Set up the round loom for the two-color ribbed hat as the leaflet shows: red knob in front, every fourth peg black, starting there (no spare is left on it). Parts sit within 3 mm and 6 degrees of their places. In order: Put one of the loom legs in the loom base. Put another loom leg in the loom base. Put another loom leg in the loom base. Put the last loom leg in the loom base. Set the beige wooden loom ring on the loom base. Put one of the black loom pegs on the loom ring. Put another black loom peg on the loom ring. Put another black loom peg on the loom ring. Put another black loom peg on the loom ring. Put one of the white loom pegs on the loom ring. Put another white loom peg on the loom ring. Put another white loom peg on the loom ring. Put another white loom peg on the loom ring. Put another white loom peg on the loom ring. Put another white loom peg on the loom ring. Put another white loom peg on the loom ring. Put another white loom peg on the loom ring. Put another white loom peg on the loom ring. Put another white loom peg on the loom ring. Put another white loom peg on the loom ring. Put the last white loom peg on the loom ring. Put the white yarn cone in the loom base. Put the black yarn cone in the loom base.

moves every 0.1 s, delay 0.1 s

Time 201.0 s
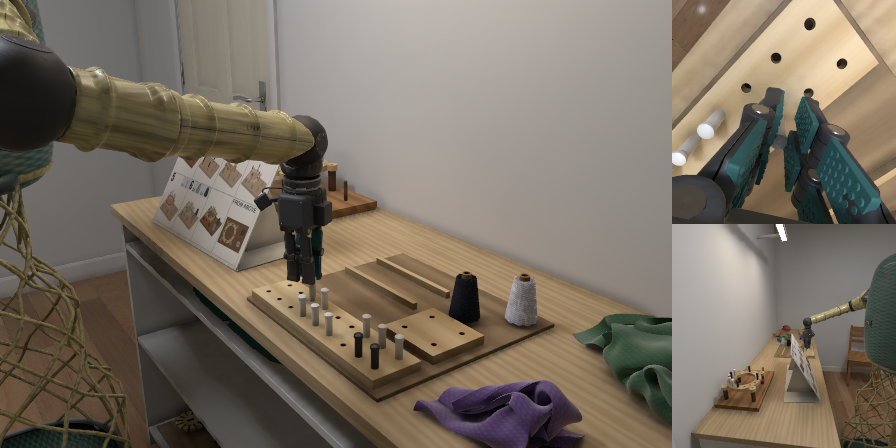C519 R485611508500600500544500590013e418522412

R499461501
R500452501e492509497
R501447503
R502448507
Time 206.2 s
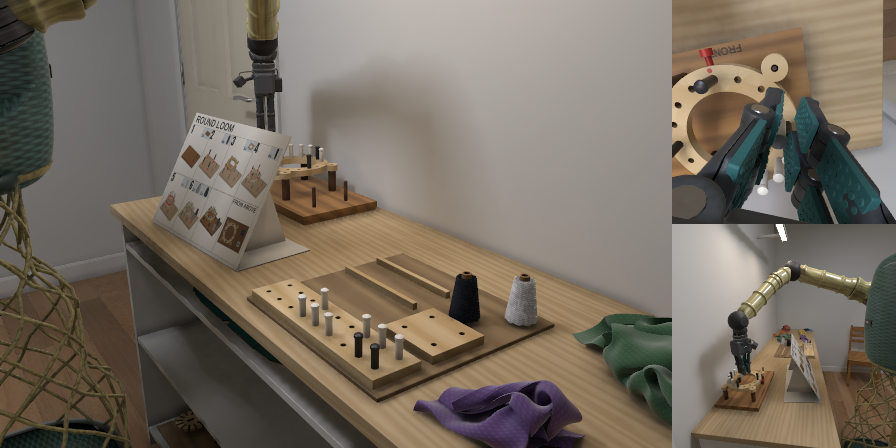C519 R449581697500600500488500599013e455460595

Re472475518
Re471477518
Re471479518
R500499500e471482518
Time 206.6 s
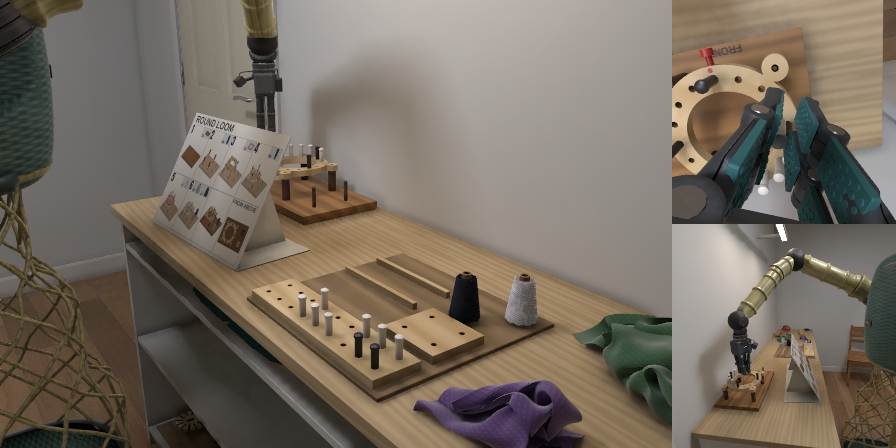C519 R449581697500600500489500599013e443448602

Re470484518
Re470486518
Re475490515
hold
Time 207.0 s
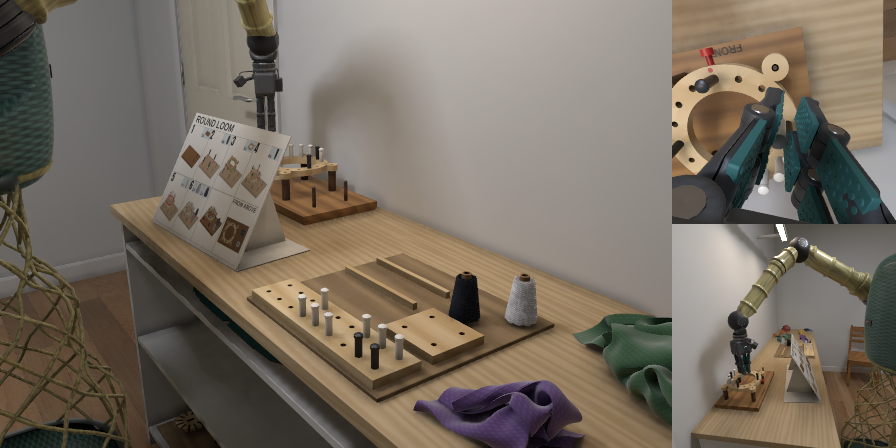C519 R449581697500600500489500599013e431441610

hold
hold
R501510499
R501520499
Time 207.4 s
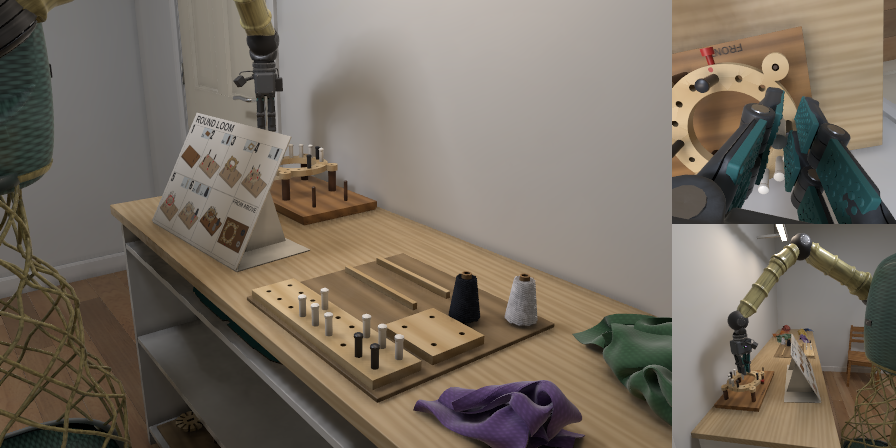C519 R449581697500600500489500599013e428440612

R501524499
R501520500
R500514500
R500510499
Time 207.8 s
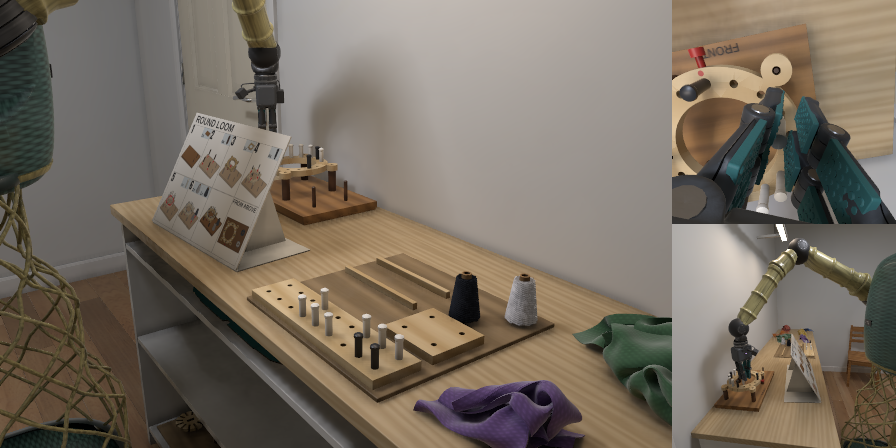C519 R449590697500600500488500599013e429446615

R500509500
R500509500
hold
hold
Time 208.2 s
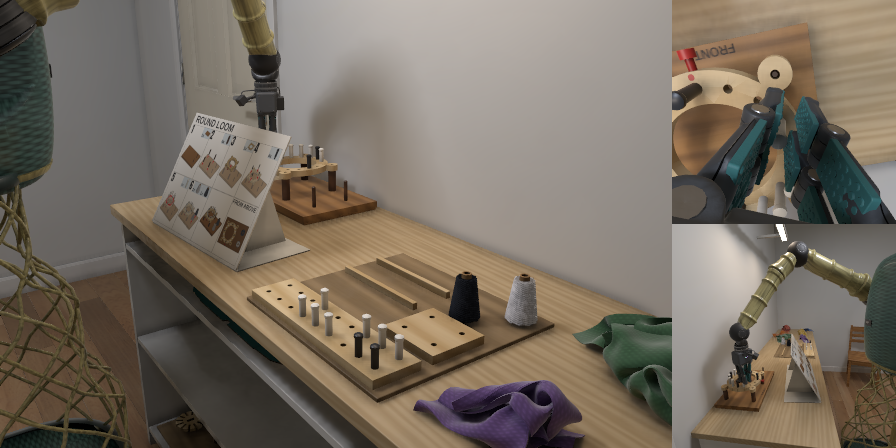C519 R449594697500600500489500599013e430449616

hold
hold
hold
hold
R500500499
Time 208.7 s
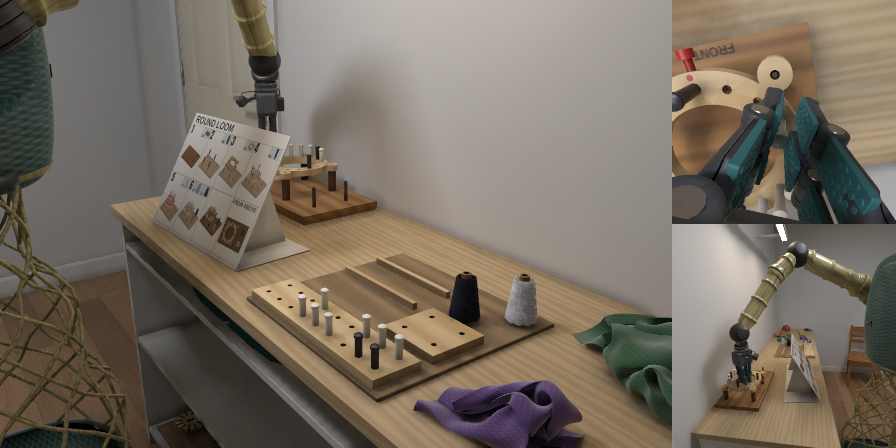C519 R449594697500600500489500599013e430449616

hold
R500501499
hold
hold
R500500499500500500510
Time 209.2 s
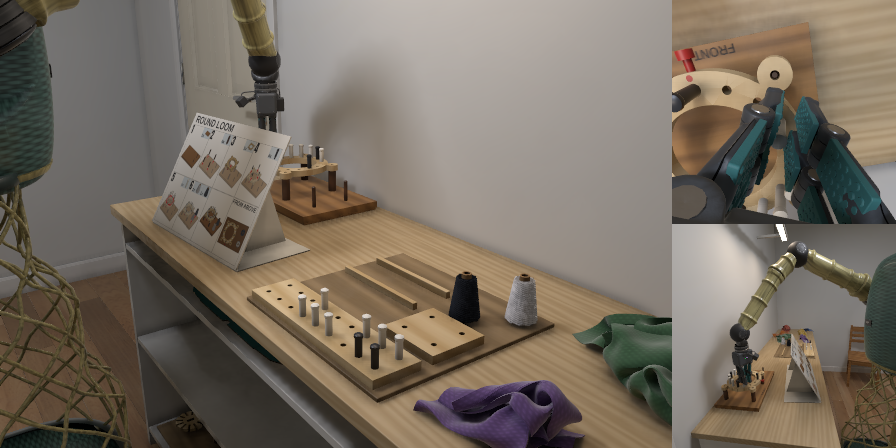C519 R449595696500600500488500599013e430449616

R500500499500500500507
hold
hold
R500495501
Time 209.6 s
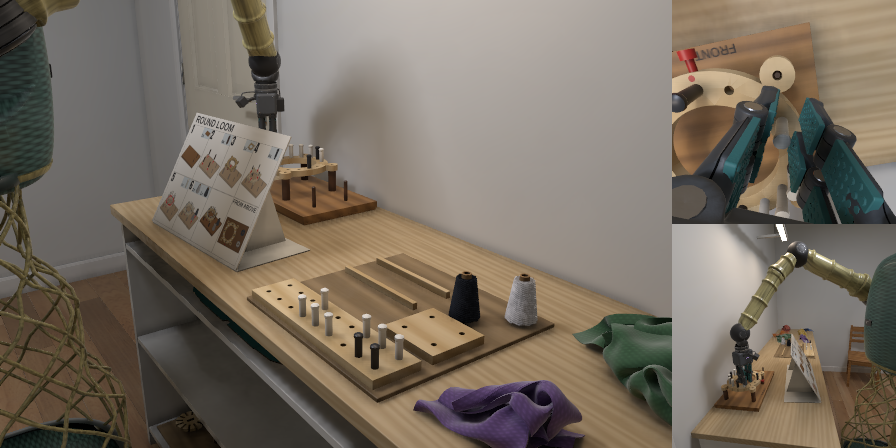C519 R449595696500600500488500599020e430449616

R500485500
R500471500
R500458500
R501451497
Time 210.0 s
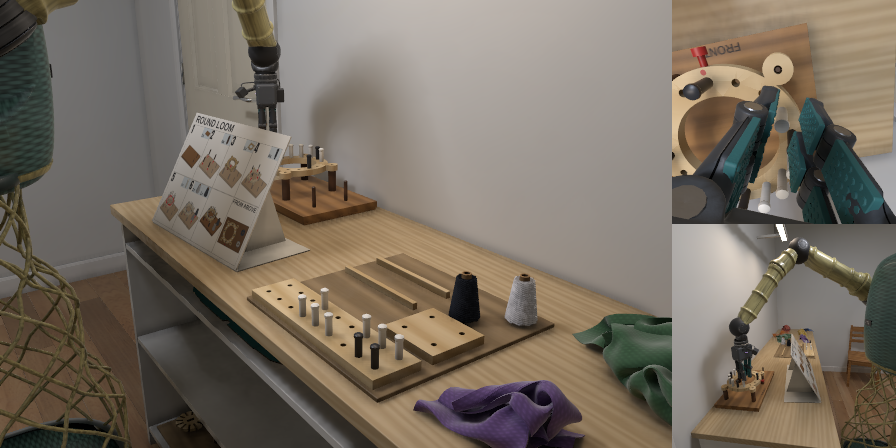C519 R450586696500600501489499599020e429445614

R504449492e494467480
R513458482499500500506
R521472470
R527487461
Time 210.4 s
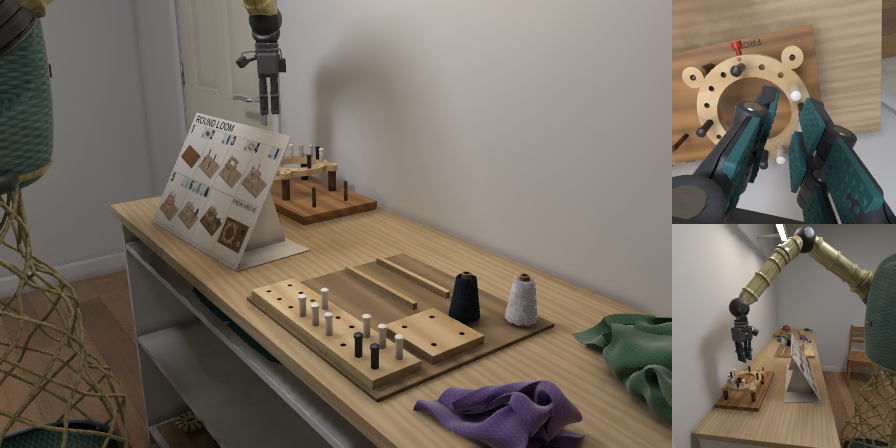C519 R453566690501600500488500599026e427431605

R529497456500501501500
R527503454
R524504453
R522503452
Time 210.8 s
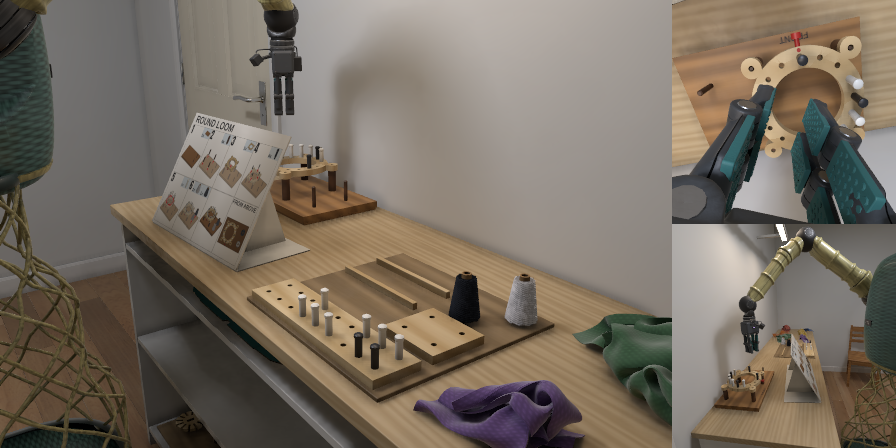C519 R465565671500600501489499599026e435425590

R521503452
R519504450
R518504450e508490471
R516503450e506490471
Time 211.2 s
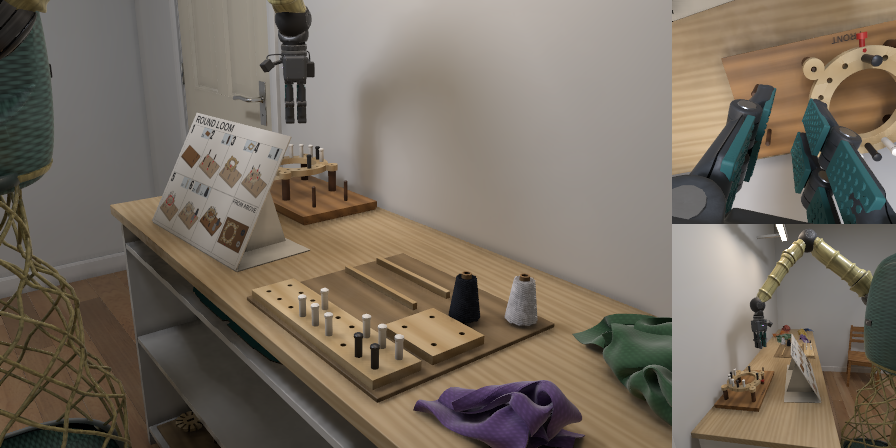C519 R474567649500600501489499599026e442421576

R514503450499501499500e508491469
R513503449e508492467
R512504448e507493467
R510504448e506494467
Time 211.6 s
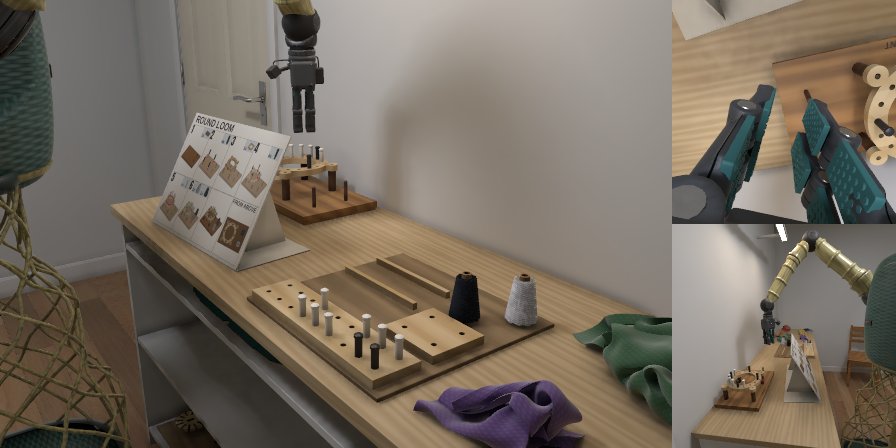C519 R480569626500600500490500600026e445417562

R509503448e505494467
R508503448e504494467
R509504448500501500500e504495467
R509504448e503496466
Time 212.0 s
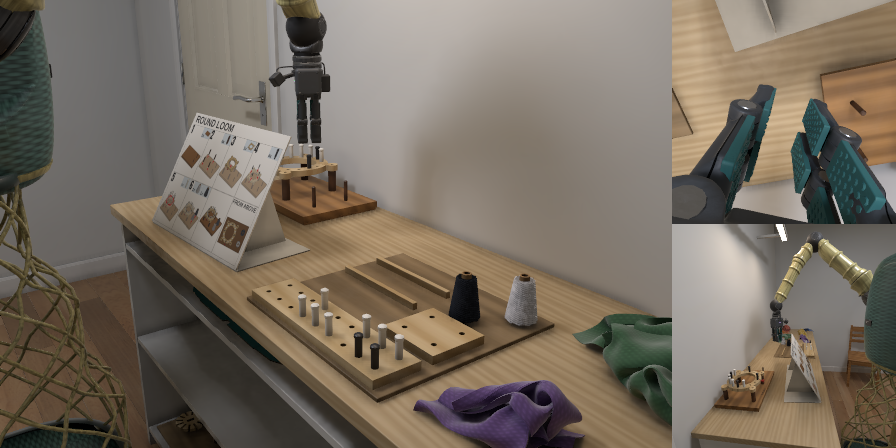C519 R484570603500600501490499600026e447414546

R509504448e502497465
R507504447e502498465
R508503448499500500500e501498465
R507503448
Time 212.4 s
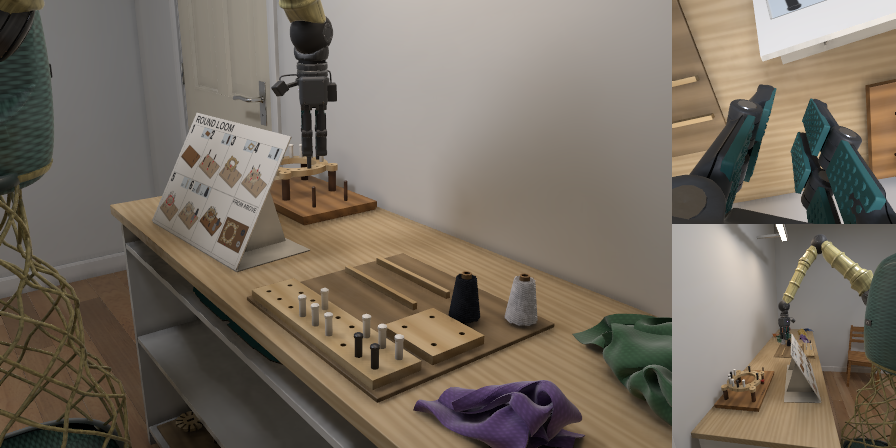C519 R487572580500600501491499600026e448413530

R506504448
R505504447499501500500
R504503447
R503503447
